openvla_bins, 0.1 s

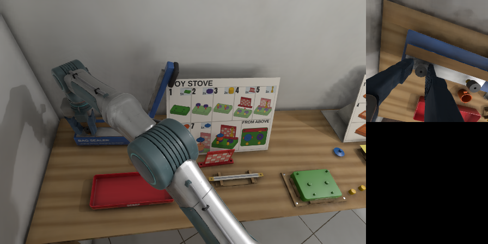R -334 28 797, -10 62 78, 99 -3 15, 31. Base. Camera 752, 9 -62 -78

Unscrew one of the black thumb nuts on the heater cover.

129 129 127 126 143 146 111 128 128 128
